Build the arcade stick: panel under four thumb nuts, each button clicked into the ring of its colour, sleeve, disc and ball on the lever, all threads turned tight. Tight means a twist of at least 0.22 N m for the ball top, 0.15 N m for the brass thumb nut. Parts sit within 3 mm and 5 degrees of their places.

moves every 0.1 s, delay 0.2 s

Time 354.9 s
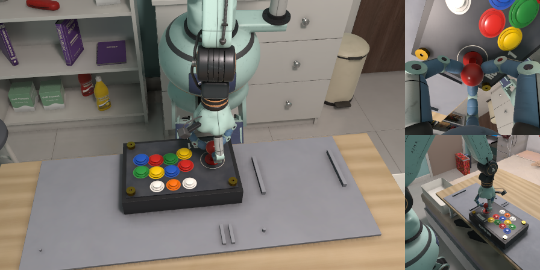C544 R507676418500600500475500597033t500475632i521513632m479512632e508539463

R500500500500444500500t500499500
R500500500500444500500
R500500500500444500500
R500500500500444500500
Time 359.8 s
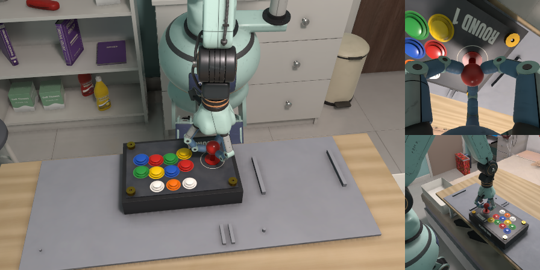C544 R507676418500600500599500485029t500477631i519511632m481511632e508539463

R500499500500555500500
R500499500500555500500
R500499500500556500500
R500499500500556500500
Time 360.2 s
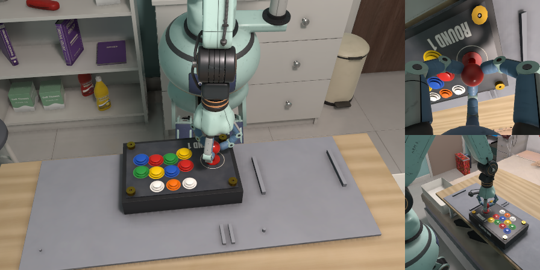C544 R507676418500600500555500417029t500477631i519511632m481511632e508539463

R500499501499556500500
R500499501499556500500
R500499500500557499500
R500499500500557499500
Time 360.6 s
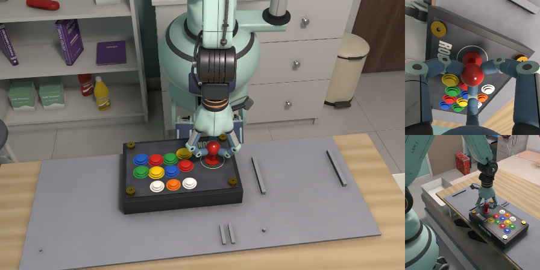C544 R507676418500600500476500403029t500477631i519511632m481511632e508539463

R500499500500556500500
R500499500500555500500
R500499500500556500500
R501499500500556500500
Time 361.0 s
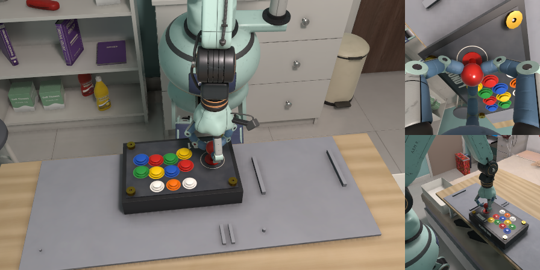C544 R507676418500600500411500454029t500477631i519511632m481511632e508539463

R501499500500555500500
R500499500500555500500
R500499500500556500500
R500499500500556500500
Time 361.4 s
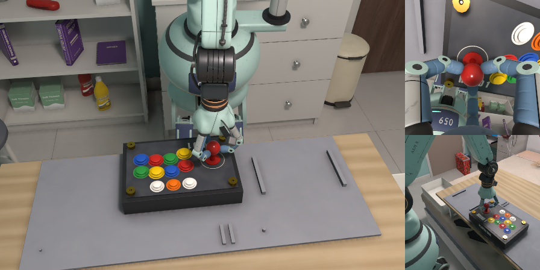C544 R507676418500600501406500534029t500477631i519511632m481511632e508539463

R500499500500555500500i490497495m508494495
R500499500500556500500
R500499500500543500500
R500499500500522500500
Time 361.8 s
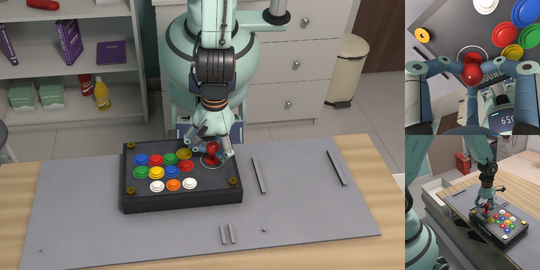C544 R507677418501600500452500588029t500477631i519511632m481511632e508539463

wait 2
R500499500500500500500
hold
Rt500503499i495498498m505498498
Rt500501500i499500500m501500500
Rt500498500i502501500m498501500
R500500500t500496500i503502500m497502500
R500500500500488501500t500494500i505503499m495503499
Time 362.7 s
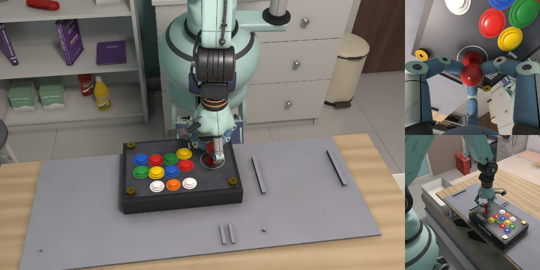C544 R507676418501600500480500598030t500477632i519512632m480511633e508539463

R500500500500466501500i505503500m495503500
R500500500500450500500i504502500m497502500
R500500500500445500500
R500500500500444500500i501500500
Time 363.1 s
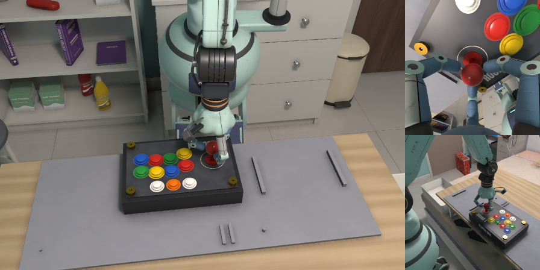C544 R507676418500600500458500591040t500471632i523514632m476514632e508539463

R500500500500444500500t500500501
R500500500500443500500
R500500500500444500500
R500500500500445500500
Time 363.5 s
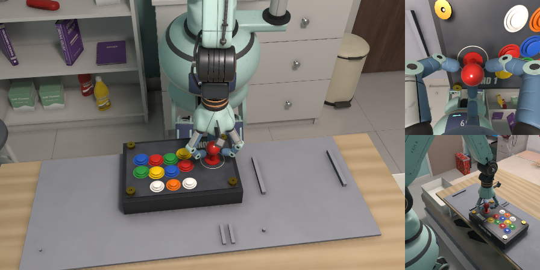C544 R507676418500600500402500521043t500470632i526515632m475515632e508539463

R500500500500445501500
R500500500500444501500
R500500500500444500500
R500500500500445500500
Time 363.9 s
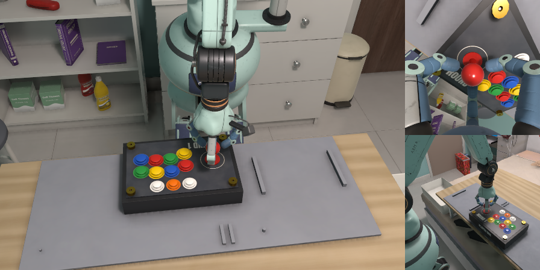C544 R507676418500600500413500450043t500470633i526515632m475515632e508539463

R500500500500444500500
R500500500500443500500
R500500500500444500500
R500500500500444501500
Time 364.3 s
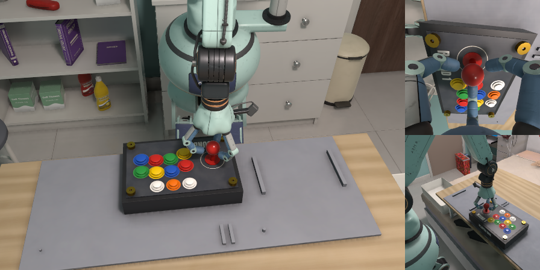C544 R507676418500600500489500401043t500470633i526515632m475515632e508539463

R500500500500444501500
R500500500500445500500
R500500500500445500500
R500500500500444501500
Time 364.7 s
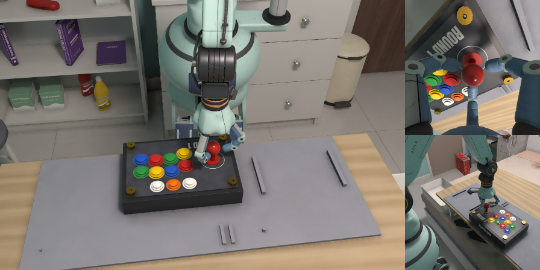C544 R507676418500600500567500425043t500470633i526515632m475515632e508539463

R500500500500445501500
R500500500500444500500
R500500500500444500500
R500500500500443501500
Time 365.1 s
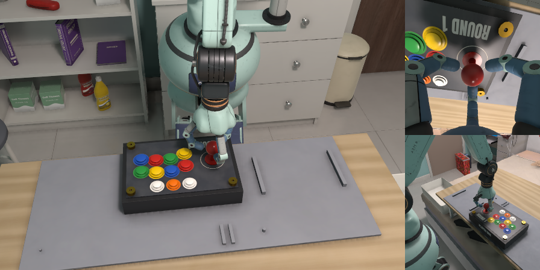C544 R507676418500600500600500498043t500470633i526515632m475515632e508539463

R500500500500445501500
R500500500500445500500
R500500500500444500500
R500500500500456500500
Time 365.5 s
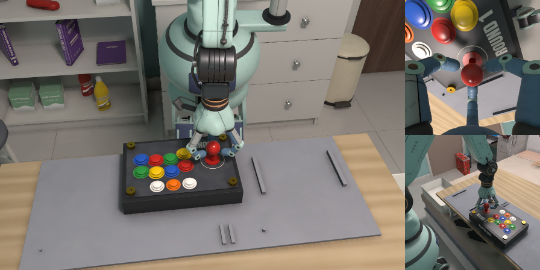C544 R507676418500600500568500573043t500470633i526515632m475515632e508539463

R500500500500479500500
hold
hold
Rt500506500i496498500m504498500
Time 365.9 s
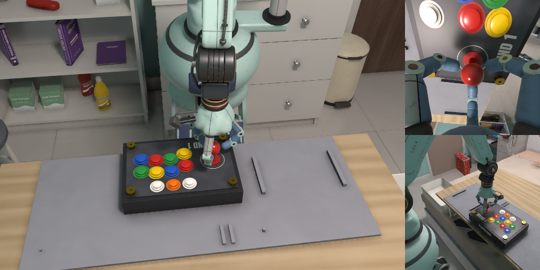C544 R507676418500600500524500597043t500470633i526515632m475515632e508539463

hold
Ri496498500m504497500
Rt500504500i496497500m504497500
Ri496497500m504497500
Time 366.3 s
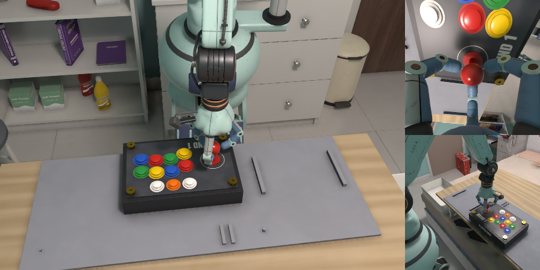C544 R507676418500600500524500597036t500475633i523514632m478513632e508539463

Rt500498500m502499500
Rt500500499i499499499m502499499
Rt500503498i495497497m506497497
Rt500507496i491495494m509495494
Rt500507496i490495494m510494493
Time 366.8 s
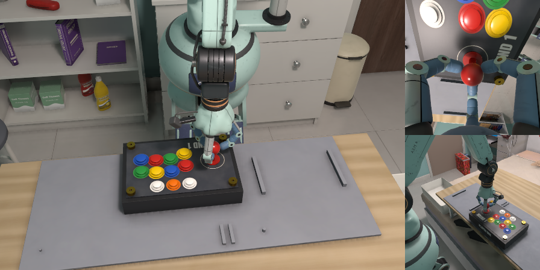C544 R507676418500600500524500597030t500477632i520511632m481511632e508539463

R500500499500504500500m510495494
R500499499500523500500
R500499500500544500500
R500499500500553500500m509494495
R500499500500556500500t500504498i492496496m508495496
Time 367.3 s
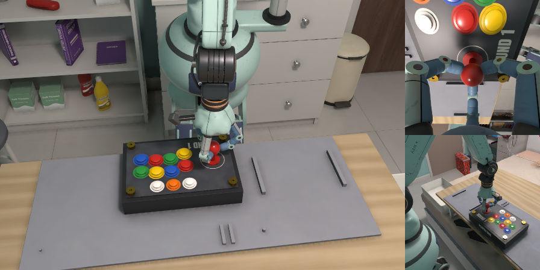C544 R507677418500600500546500589029t500477632i519511632m481512632e508539463

R500499500500556500500t500505497i491496495m509494495
R500499500500556500500
R500500500500556500500
R499499500500556499500
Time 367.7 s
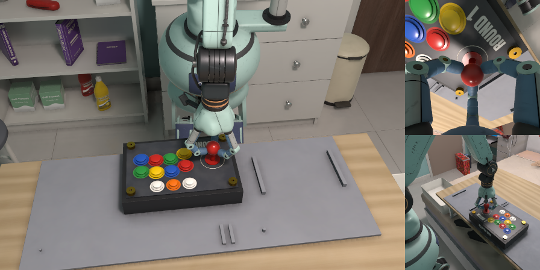C544 R507677418500600500599500516029t500477632i519511632m481511632e508539463

R499499500500556499500
R500499500500556500500
R500499500500556500500
R500499500500556500500
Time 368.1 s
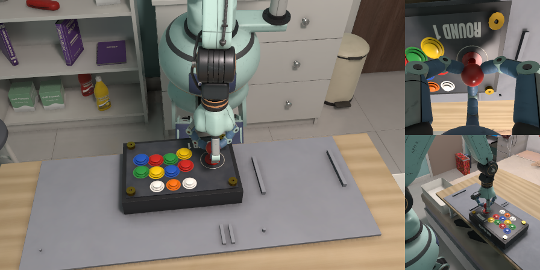C544 R507677418500600500578500438029t500477632i519511632m481511632e508539463

R500499501500557499500
R500500501500556499500
R500499500500555500500
R500499500500556500500
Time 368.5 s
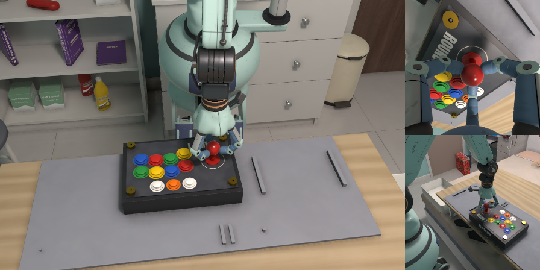C544 R507677418500600500506500400029t500477632i519511632m481511632e508539463

R500499500500556500500
R500499500500555500500
R500499500500555500500
R500499500500555500500
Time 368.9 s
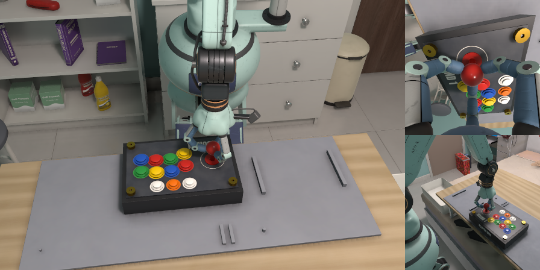C544 R507677418500600500430500429029t500477632i519511632m481511632e508539463

R500499500499557500500
R501499500499557500500
R501499500500556499500
R500499500500556499500
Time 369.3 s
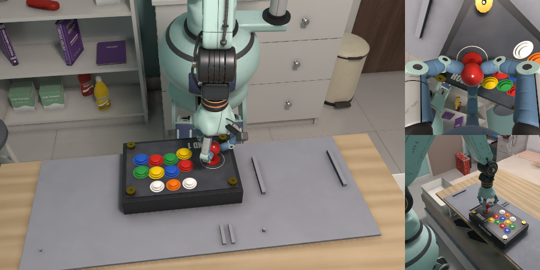C544 R507677418500600500400500493029t500477632i519511632m481511632e508539463

R500499500500557500500
R500499500500555500500
R500499500500556500500
R500499500500552500500
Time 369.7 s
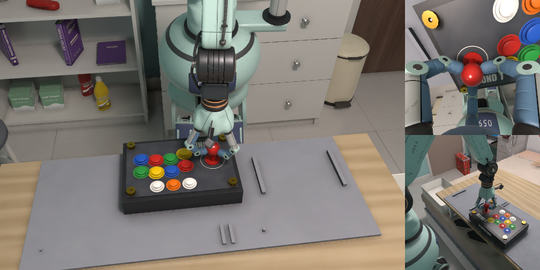C544 R507677418500600500436500576029t500477632i519511632m481511632e508539463

R500499499500532500500
R500499499500512500500
hold
hold
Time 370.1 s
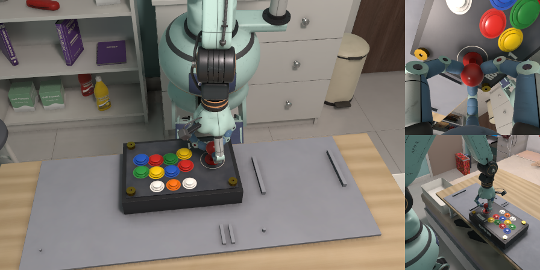C544 R507677418500600500481500598029t500477632i519511632m481511632e508539463

Rt500504498i493497496m507496495
Rt500501500i497499499m503498499
Rt500499500i501500500m499500500
R500499500500496500500t500497500i503501500m497501500
R500500500500476500500t500495500i504502500m496502500
R500500500500454500500t500494500i505503500m495503500
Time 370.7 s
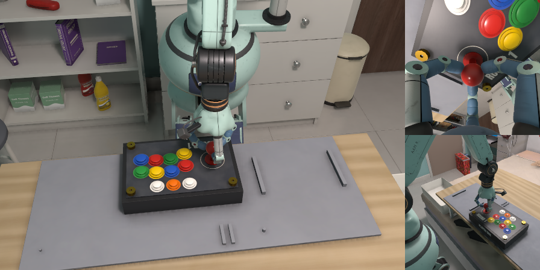C544 R507677418500600500479500598032t500476632i521512632m479512633e508539463

R500500500500445500500t500496500
R500500500500443500500
R500500500500442500500
R500500500500442500500t500500501
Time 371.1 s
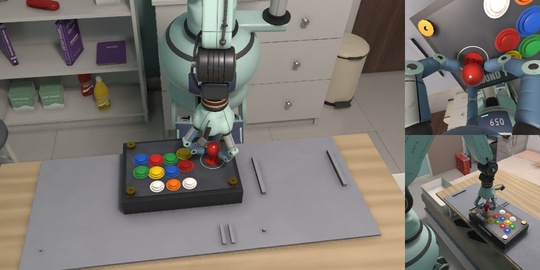C544 R507676418500600500424500565043t500470632i525514632m475515633e508539463

R500500500500442500500
R500500500500443500500
R500500500500441500500
R500500500500442500500
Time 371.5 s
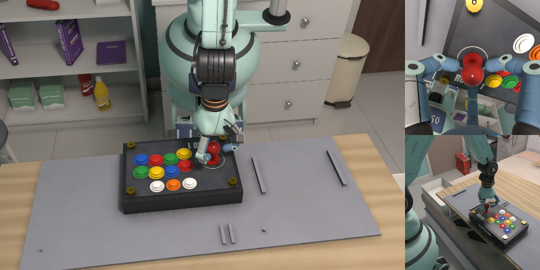C544 R507676418500600500403500474044t500470633i526515632m474515633e508539463

R500500500500442500500
R500500500500442500500
R500500500500442500500
R500500500500441500500
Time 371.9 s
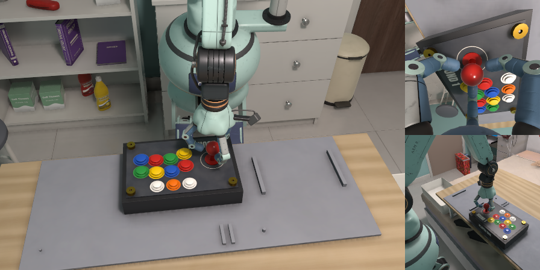C544 R507677418500600500456500410044t500470633i526515632m474515633e508539463

R500500500500442501500
R500500500500442501500
R500500500500443500500
R500500500500443500500
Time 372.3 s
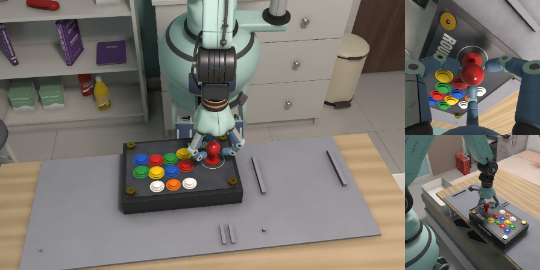C544 R507677418500600500541500409044t500470633i526515632m474515633e508539463

R500500500500443500500
R500500500500442500500
R500500500500443500500
R500500500500442500500
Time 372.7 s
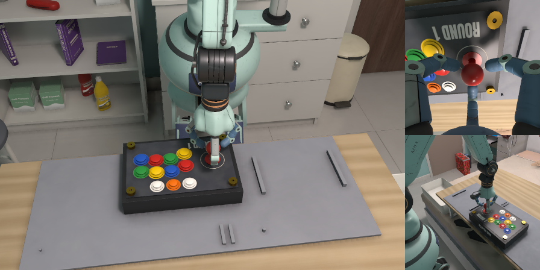C544 R507677418500600500596500471044t500470633i526515632m474515633e508539463

R500500500500442501500
R500500500500445501500
R500500500500466500500
hold
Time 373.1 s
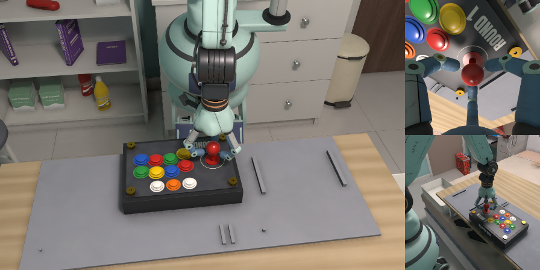C544 R507677418500600500590500544044t500470633i526515632m474515633e508539463

hold
R500500500500500500500
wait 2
Rt500506500i496498500m505497500
hold
Ri496498500
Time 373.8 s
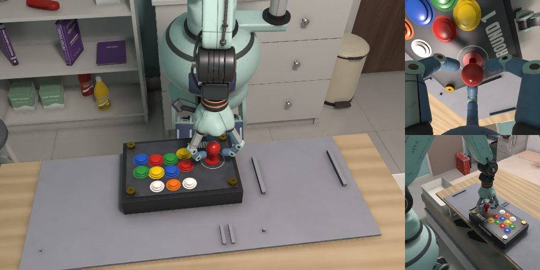C544 R507677418500600500579500561043t500470633i526515632m474515633e508539463

Rt500504500i496497500m505497500
Ri496497500m505497500
Rt500498499i496498500
Rt500501498i497498498m503498497
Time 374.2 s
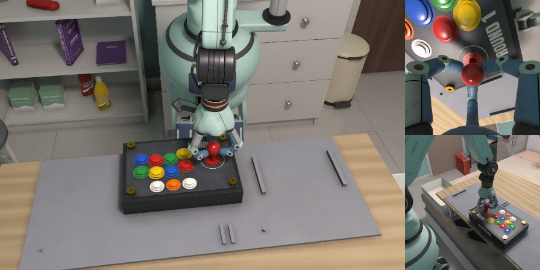C544 R507677418500600500579500561032t500477633i521512633m480512633e508539463

Rt500505496i492495495m509495494
Rt500510495i487493491m514492490
Rt500510495i486493491m514492490
R500499500500504500500
R500499500500522500500
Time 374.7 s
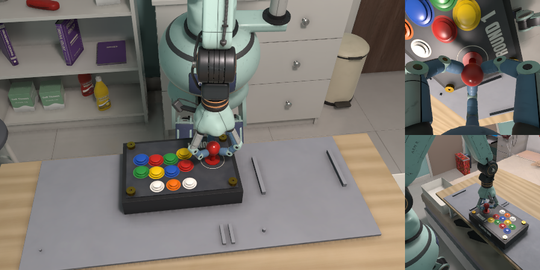C544 R507677418500600500579500561028t500477632i520511632m481511632e508539463

R500499500500542500500m513492491
R500499500500552500500
R500499501500553500500
R500499501500553500500
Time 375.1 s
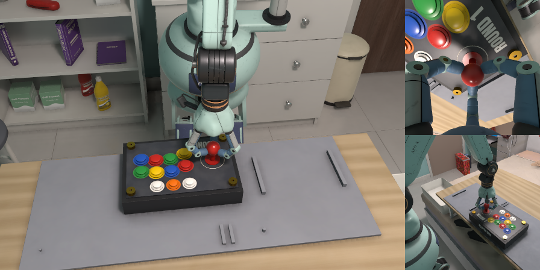C544 R507677418500600500597500524028t500478632i519511632m481511632e508539463

R500499501500553500500
R500499501500553499500
R500499501500554499500
R500499501500553500500
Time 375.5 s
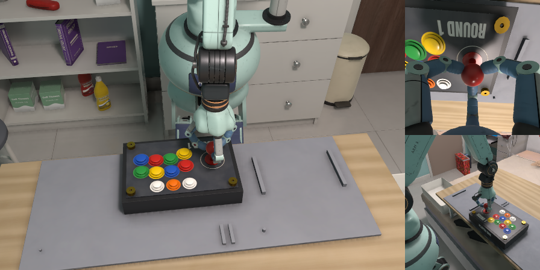C544 R507677418500600500585500448028t500478632i519511632m481511632e508539463

R500499501500553500500
R500499501500554500500
R500499501500552500500
R500499500499546500500
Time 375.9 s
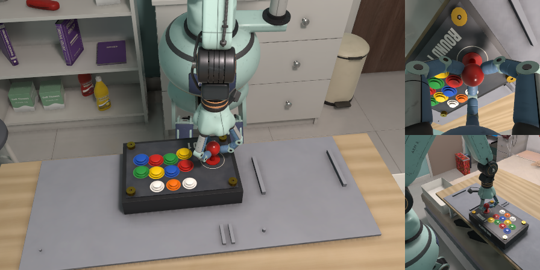C544 R507677418500600500523500403028t500478632i519511632m481511632e508539463

R501499500499539500500
R501499501500535500500
R501499500500535500500
R501499500500536500500i486495492
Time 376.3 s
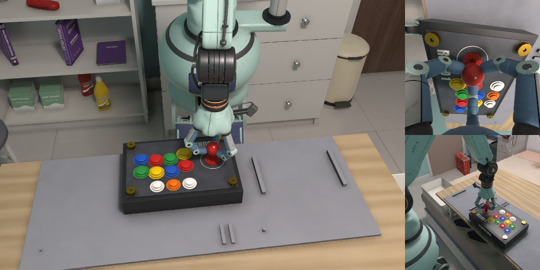C544 R507677418500600500459500409028t500478631i520510632m482512632e508539463

R501499500500536500500
R501499500499535500500i484497492m511489492
R501499500499533500500
R500499500500521500500i483499491m510487491
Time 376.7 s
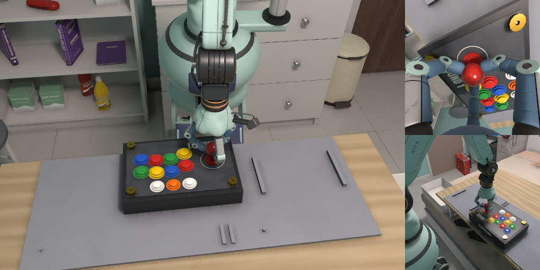C544 R507677419500600501419500442028t500478631i521508632m483514632e508539463

hold
R500499499500502500500i482501491m509486491
hold
R500499500500504500500
